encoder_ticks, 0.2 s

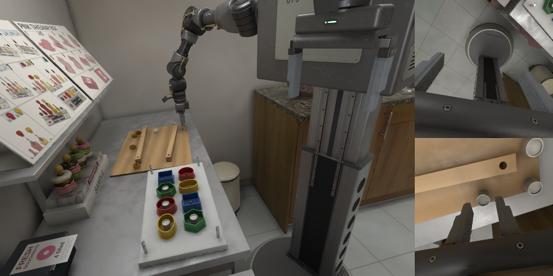R joints 60 101 -122 91 -28 5 -65, 118 -710 59, 0 0 -100, -57 -82 0, 34. L joints 139 17 -115 143 -48 22 -146, 321 138 396, 0 0 -100, 0 -100 0, 110. Torso joints 891. Base. Camera 681 302 506, -52 -73 -44, -79 61 -8
2727,3199,656,3078,1733,2106,1311,34,3633,2245,743,3679,1503,2301,388,110,891,0,0,2048

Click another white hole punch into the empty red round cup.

2719,3167,615,3057,1782,2110,1331,34,3632,2244,743,3678,1503,2301,387,110,891,0,0,2048
